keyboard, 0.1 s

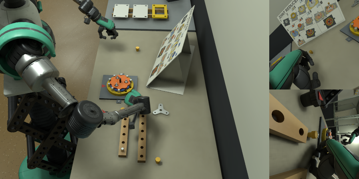R 14 1051 921, 34 79 51, -83 0 56, 1, tips 17 35 105, 19 59 106, 6 44 65, -10 41 58, -21 40 53. L -144 951 1316, 1 100 0, -100 1 4, 11, tips 17 -28 106, 17 -66 108, 6 -44 74, -10 -40 66, -21 -39 59. Base. Camera 1051, 0 72 70, 100 0 0

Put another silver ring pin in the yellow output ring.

R> r1 x1 middle 0 1 0 ring -1 1 0
